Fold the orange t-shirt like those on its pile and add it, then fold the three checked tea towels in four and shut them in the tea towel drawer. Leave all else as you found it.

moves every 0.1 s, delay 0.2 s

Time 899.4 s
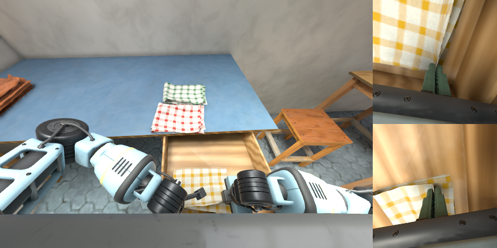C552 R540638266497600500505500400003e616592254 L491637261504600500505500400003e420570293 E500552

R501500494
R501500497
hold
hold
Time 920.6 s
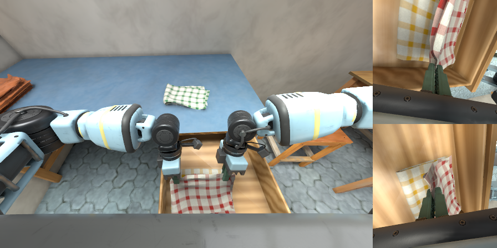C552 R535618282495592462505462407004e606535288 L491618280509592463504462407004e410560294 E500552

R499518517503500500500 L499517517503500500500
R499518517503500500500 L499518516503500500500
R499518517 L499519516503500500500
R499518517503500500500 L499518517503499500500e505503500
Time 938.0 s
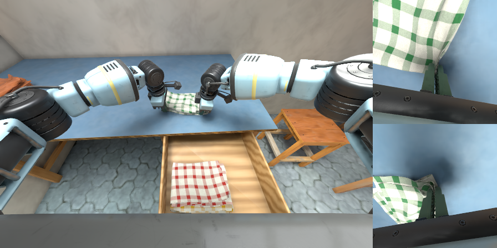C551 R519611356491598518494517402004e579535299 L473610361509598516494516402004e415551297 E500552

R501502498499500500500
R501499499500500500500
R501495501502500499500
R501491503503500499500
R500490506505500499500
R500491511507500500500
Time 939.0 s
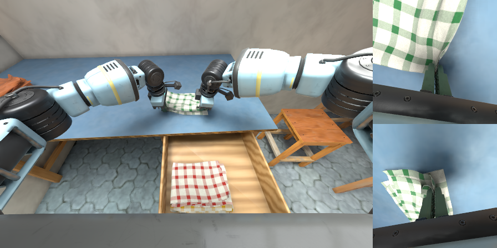C552 R519606360491596527495527404004e580531298 L473610361509598516494516401004e415551297 E500552

R500509507504500500500
R500507504502500500514
R500504499500500500500
R499501495497500500525
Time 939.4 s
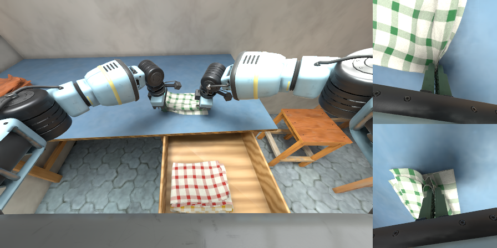C552 R519608364492593535495535406004e579532299 L473610361509598516494516401004e415551297 E500552

R499498492493500500500
R499496490491500500518
R499495488491500501500
R499495488491500501500
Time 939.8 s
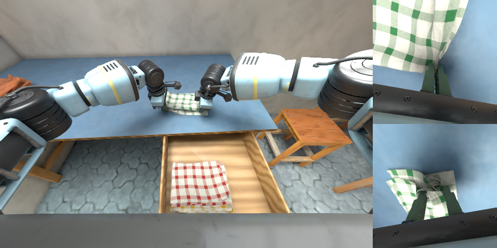C552 R519608362492595531495531405034e579533299 L473610361509598516494516401004e415551297 E500552

R500493491491500500500
R500492495491500500500
R499494498494500501500
hold
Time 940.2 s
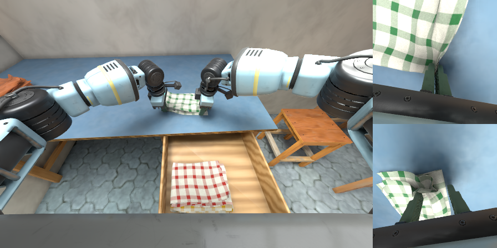C552 R519606358491598518494518402050e579533299 L473610361508598516494516401004e415551297 E500552

R500500500
hold
hold
R500502500499500499500
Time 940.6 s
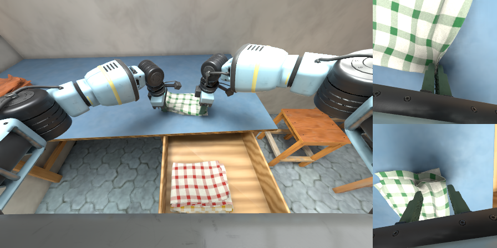C552 R519604357490599513494513401050e578533299 L473610361509598516494516401004e415551297 E500552

R499505499498499499497
R498508498498498499500
R498509498498498499500
R499509498497498499500
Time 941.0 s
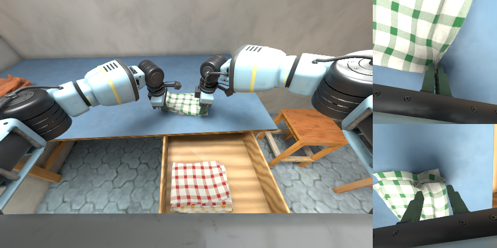C552 R519605357491599511495511401047e577533299 L473610361509598516494516401004e415551297 E500552

R499509498497498499496
R498507498498498499500
R499505499499499499500
R500503500499499499500
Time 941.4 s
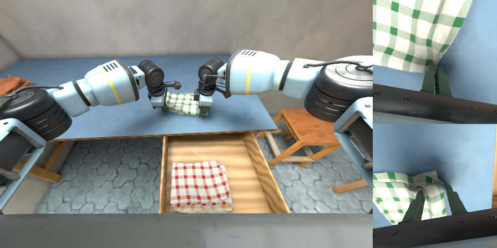C552 R518609356492599507498507400043e575536300 L473610361509598516494516401004e415551297 E500552

hold
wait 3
R499502500500501500500
R499503500
R499504500
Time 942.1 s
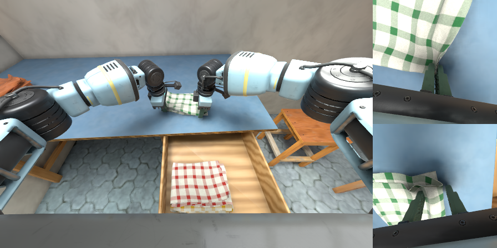C552 R518610355493600506500506400043e574537300 L473610361509598516494516401004e415551297 E500552

R499504500
R499505500
R500505500500500501495
R500505501
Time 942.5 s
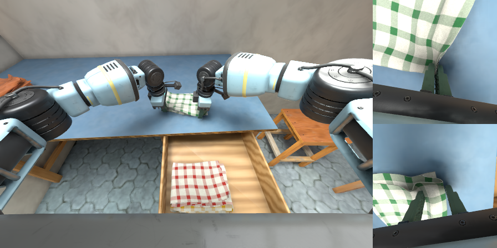C551 R517611356493600507499506400043e573537300 L473610361509598516494516401004e415551297 E500552

R500505502500500500490
R500504503
R500504502500500500496
R500504502501500500500
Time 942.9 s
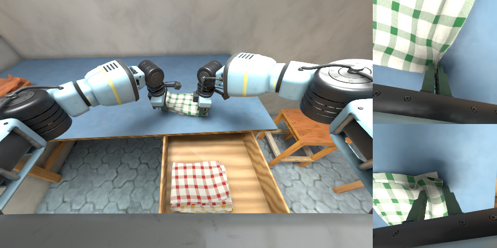C551 R517611356493599507499507400033e574537300 L473610361509598516494516401004e415551297 E500552

R500504502501499500496
R500504503
R500504503500500500495
R500504503501500500500
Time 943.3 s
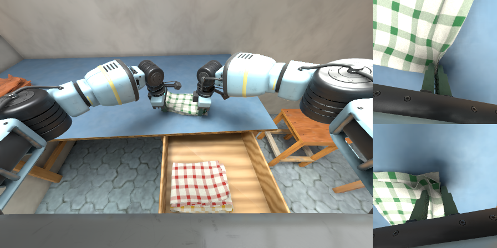C551 R517611357493599509499509400025e573537300 L473610361508598516494516401004e415551297 E500552

R501504503502500500495
R501504503502500500500
R501504503502500500495
R501505503502500500500
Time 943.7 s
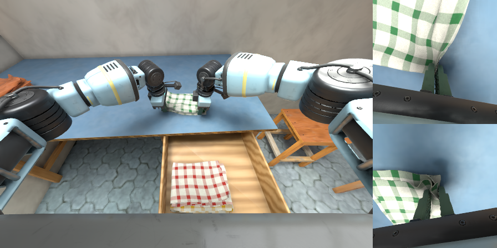C551 R517611358493599511499511401017e573537300 L473610361509598516494516401004e415551297 E500552

R501504503503500500494
R501505504502500500494
R501506503
R501505502500500499495
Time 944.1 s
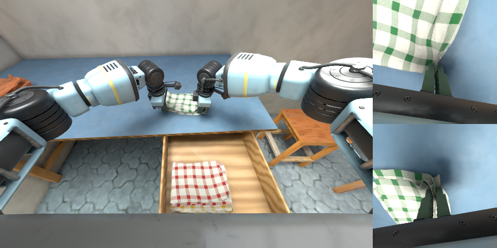C551 R517610360493599515499515401006e574537300 L473610361509598516494516401004e415551297 E500552

hold
R501504501500500500500
hold
hold
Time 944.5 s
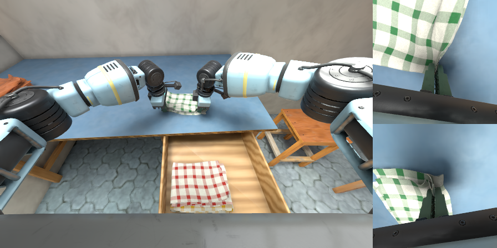C551 R517610360493598516499516401004e574537300 L473610361509598516494516401004e415551297 E500552

hold
R501501501
R501497503
R501497506
R500498507
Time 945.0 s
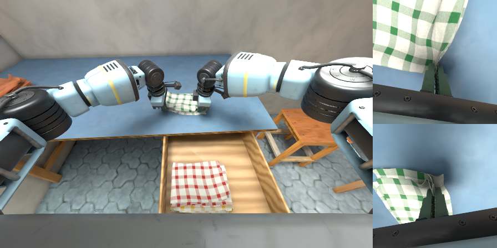C551 R518610360493598516499516401004e574537300 L473610361509598516494516401004e415551297 E500552

R500503505
R500506502
R500506501
R500505500
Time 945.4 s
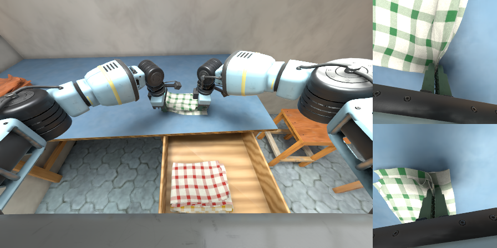C552 R518610362493599516499516401004e572537300 L473610361508598516494516401004e415551297 E500552

hold
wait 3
R501504497 L499503497
R501504493 L499503493
R500504488 L499503488
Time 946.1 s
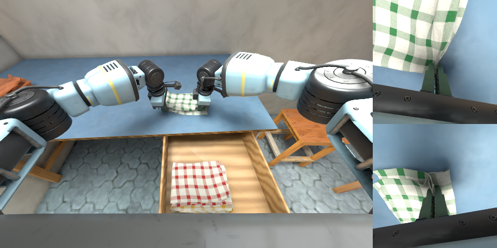C551 R518610362493598516499516401004e572538300 L473610361508598516494516401004e415551297 E500552

R500504483 L499503485
R500504481 L499503483
R501505481 L499504482
R501505481 L499504482
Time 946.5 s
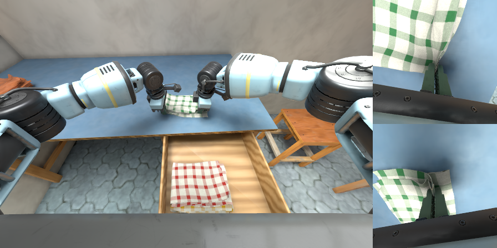C551 R518610357493598517499517401004e576536300 L473610356508598516494516401004e412551296 E500552

R501505480 L500504482
R500505480 L500504482
R501506480 L499504482
R501506481 L499505482
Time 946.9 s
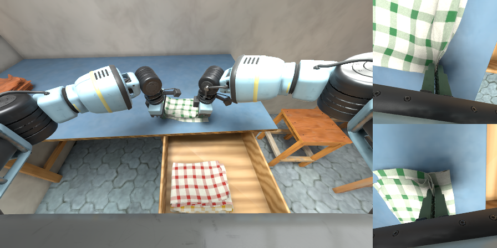C551 R517610350493598517499517401004e580534299 L473610348508598516494517402004e407551295 E500552

R501505480 L499505482
R501506480 L499504482
R501506480 L499505482
R500506480 L500505482
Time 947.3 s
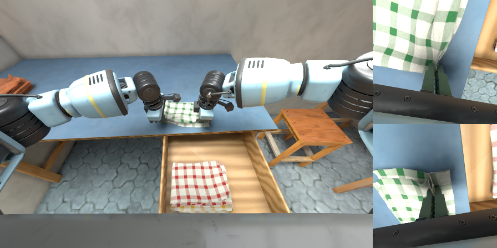C551 R518610342493598517499517401004e584532298 L473610341508598516495517402004e403552293 E500552

R501506480 L500505482
R501506480 L499505481
R501506480 L499505481
R500506483 L499504484
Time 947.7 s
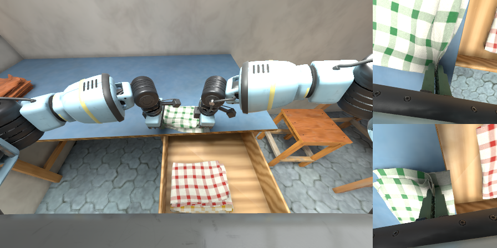C551 R518611335493598517499517401004e587531297 L473610334508598516494517402005e400552291 E500552

R501505486 L499504488
R501505491 L500505493
hold
hold
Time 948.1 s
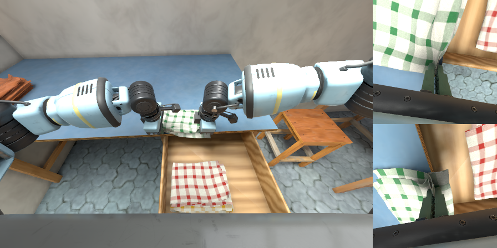C551 R517611329493598517499517401004e588530296 L473610328508598516494517402004e398553290 E500552

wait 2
R501505495500500499514e504512500
R500505491501499499532e510528499
R498505489502498500500e515553496
R502503493505500500500e517565491
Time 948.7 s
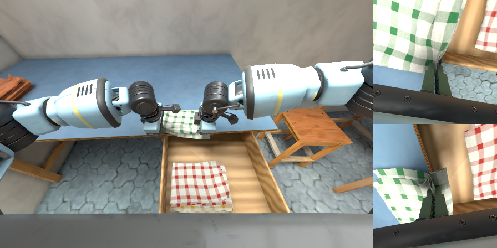C551 R517611328493598517499517402004e589531296 L473610328508598516494517402004e398553290 E500552

R504501496506501500500e513551490
R503499497507500501540e509534491 L499504499
R501496497510498501534e508527491
R500494497512498501528e507525490
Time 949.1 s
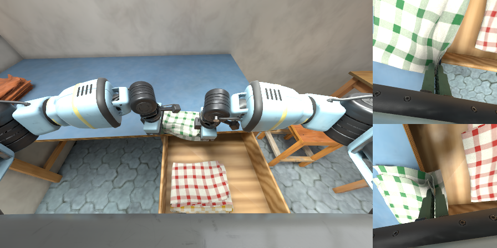C552 R518611325493597523500524403011e595552293 L473610328508598516494516402004e398553290 E500552

R500492497512498501500e506521491
R500493498512497501509e506517492
R500495498512497501500e506514492
R499495498511497502507e506512492
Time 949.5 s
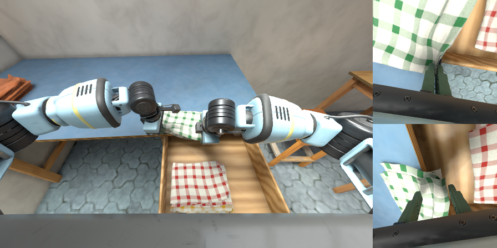C552 R518608323491592538502539408053e598563289 L473610328508598516494516401004e397553290 E500552

R499497498511497502500e506511492
R500499499511497502504
R500500499512497502500
R499501499512496502505e507513490
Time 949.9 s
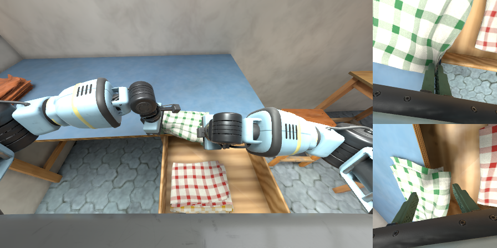C552 R518606322487584553506554416069e601568286 L473610328508598516494516401004e398553290 E500552

R499503499511496502500e507520486
R500503499510496502500e506521485
R500502500508497501500
R500502500505499501500e502510492
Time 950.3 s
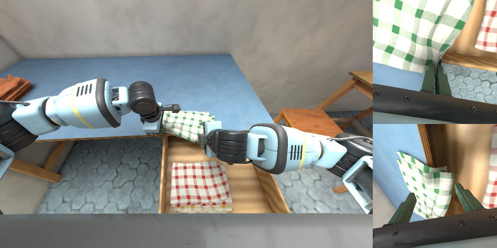C552 R517607322481573565508568427078e604574281 L473610328508598516494516401004e398553290 E500552

hold
R500501500500500500503
hold
hold
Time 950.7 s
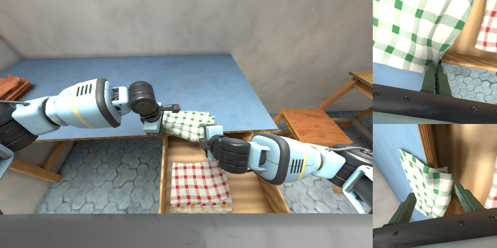C552 R517607321478567571509573433078e605579277 L473610328508598516494516401004e397553290 E500552

hold
hold
R499500500500500500504
R499503501500499501500e501505496
R499507503500497502508e504508492
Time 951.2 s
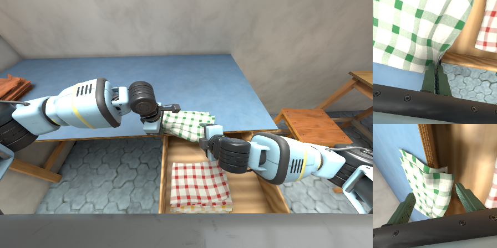C552 R517607322478568571509573433085e605578278 L473610328508598516494516401004e398553290 E500552

R499511505500496502500
R498512506499496502504
R499511508
R499510511500499501503
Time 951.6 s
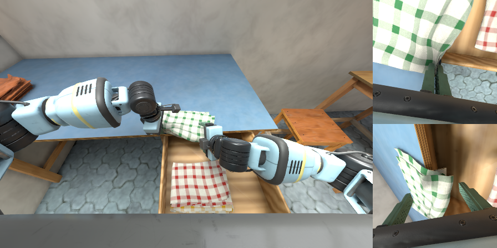C552 R517610323474567569510574433097e606581275 L473610328508598516494516401004e397553290 E500552

R499508512
R499506513
R500503514e496505499
R499501514e495507498
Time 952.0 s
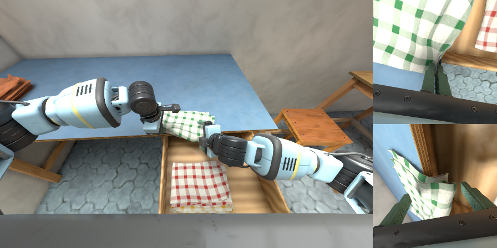C552 R516614327472567569510573433100e607581274 L473610328508598516494516401004e397553290 E500552

R499501511e495507498
R499501508e496505498
R500501504e498504498
hold
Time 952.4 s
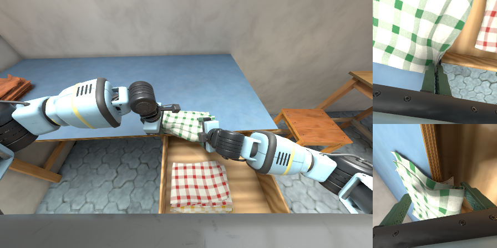C552 R516615333472567569511573433100e605584274 L473610328508598516494516401004e397553290 E500552

hold
hold
R496500499502498501509e505476514
R498503498503497501510e510455523
R502505502502498500500e507462518
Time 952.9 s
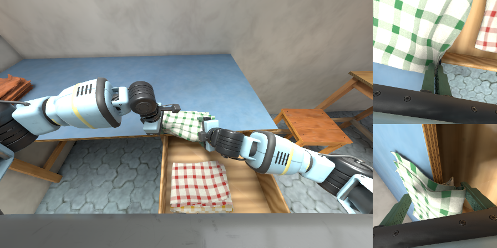C552 R516615333472567569510573433100e604585273 L473610328508598516494516401004e398553290 E500552

R502507505e501481509
R500507508e498493505
R499506510
R500504508
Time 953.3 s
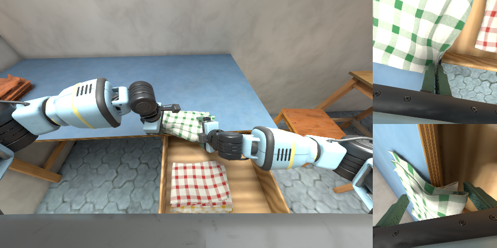C552 R516617334470565570512575435110e607571280 L473610328508598516494516401004e397553290 E500552

R499500505500500500496e499505498
R500496502e500506497
R500493499500500500495e502504497
R500492495e503504496
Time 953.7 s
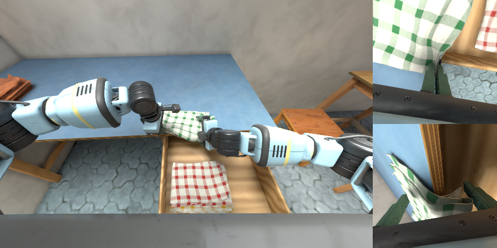C552 R516618337469565570512575435108e606572281 L473610328508598516494516401004e398553290 E500552

R501492493501500500494e503505495
R501493493e503506495
R501494493500500500491e502506495
R500493494e502505496
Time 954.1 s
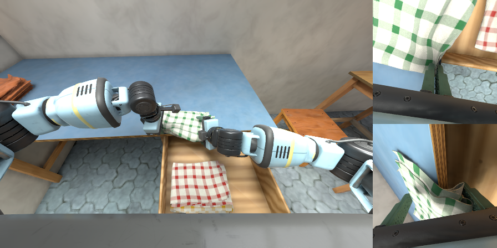C552 R516615335469565570512576436097e607574279 L473610328508598516494516401004e398553290 E500552

R500493495500500500496e501504497
R500495495e501505496
R500496497e500506496
R500498499
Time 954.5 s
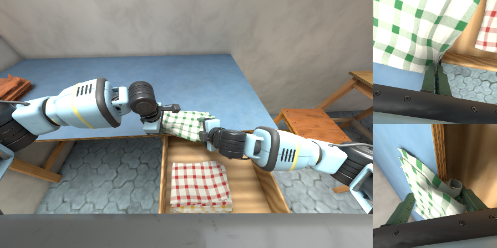C552 R516612333469565570512576436084e607576277 L473610328508598516494516401004e397553290 E500552

hold
hold
hold
R500499499500500500494
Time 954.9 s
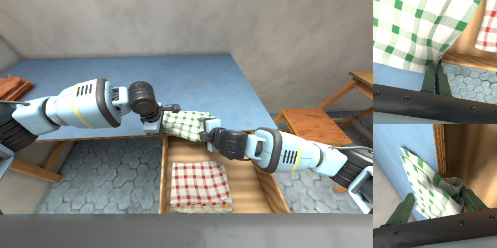C552 R516611332469564570512576436084e607577276 L473610328508598516494516401004e398553290 E500552

R500497497500500500483e500506496
R501496495e500509494
R501496494499500500469e501507495
R502495494e501504496
R502496494498500500460e501505496
